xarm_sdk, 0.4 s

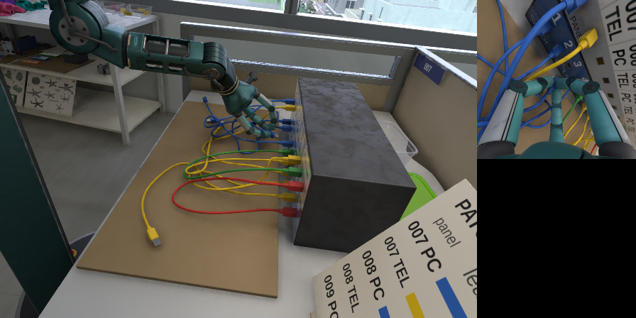R 463 -183 61, 54 -51 -67, -34 -86 37, 10, tips 0 -15 152, 8 4 149, -14 8 152. Base. Camera -39 -687 442, 52 64 -57, 81 -59 7
arm.set_servo_cartesian([462.8, -182.7, 61.2, 150.9, -39.9, -2.0])
arm.set_gripper_position(57)
arm.move_thumb(0.0, -14.7, 152.1)
arm.move_index(7.5, 4.4, 148.9)
arm.move_middle(-14.3, 8.3, 151.7)
base.move(0.0, 0.0, 0.0)

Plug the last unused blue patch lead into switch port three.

arm.set_servo_cartesian([463.3, -184.3, 61.1, 149.3, -40.8, -1.0])
arm.set_gripper_position(0)
arm.move_thumb(0.0, -9.8, 149.8)
arm.move_index(7.7, 4.4, 148.9)
arm.move_middle(-8.2, 4.4, 148.6)
base.move(0.3, 0.0, 0.0)
